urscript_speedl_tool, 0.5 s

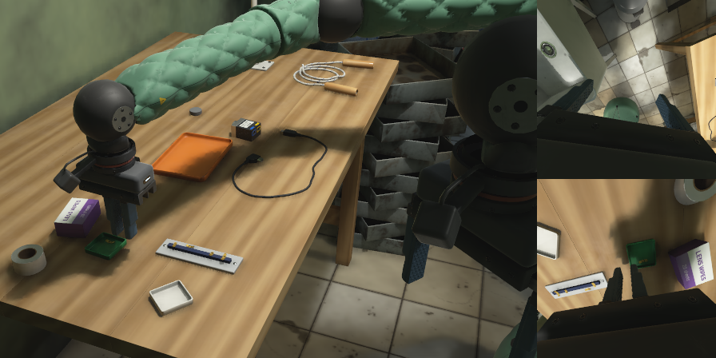R -229 554 739, 0 100 0, -92 0 39, 15. L 172 354 360, 0 100 0, -52 0 85, 110. Camera 1356, 0 53 85, 100 -1 0

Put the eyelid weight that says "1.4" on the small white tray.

speedl(in_tool([-0.037, -0.191, -0.010, 0.00, 0.00, -0.10]), a=5) # right
rq_move(227) # right
speedl(in_tool([0.000, 0.000, 0.000, 0.00, 0.00, 0.00]), a=5) # left
rq_move(0) # left
